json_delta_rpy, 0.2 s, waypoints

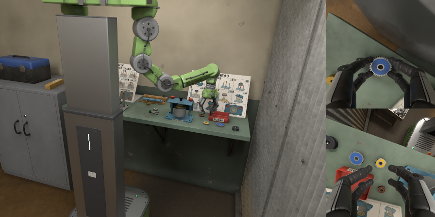R 318 -533 91, 0 0 -100, -34 94 0, 35, tips 18 -26 147, 18 25 147, -18 25 146, -18 -26 147. L 377 452 14, 0 0 -100, 87 50 0, 34, tips 18 25 146, 18 -24 146, -18 -25 146, -18 24 146. Base. Camera -1030 -613 626, 89 25 -37, 28 -96 4

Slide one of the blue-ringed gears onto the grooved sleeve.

{"right": {"position": {"x": 0.0, "y": 0.1, "z": 0.1}, "index": {"index_x": 0.0, "index_y": -0.1, "index_z": 0.1}, "middle": {"middle_x": 0.0, "middle_y": 0.1, "middle_z": -0.1}}, "left": {"position": {"x": 0.1, "y": -1.2, "z": 12.5}, "rotation": {"roll": -0.1, "pitch": 0.0, "yaw": 0.0}, "grip": 0.12, "thumb": {"thumb_x": 0.0, "thumb_y": -11.0, "thumb_z": -4.0}, "index": {"index_x": 0.0, "index_y": 18.0, "index_z": -6.0}, "middle": {"middle_x": 0.0, "middle_y": 18.0, "middle_z": -6.0}, "ring": {"ring_x": 0.0, "ring_y": -17.0, "ring_z": -6.0}}}
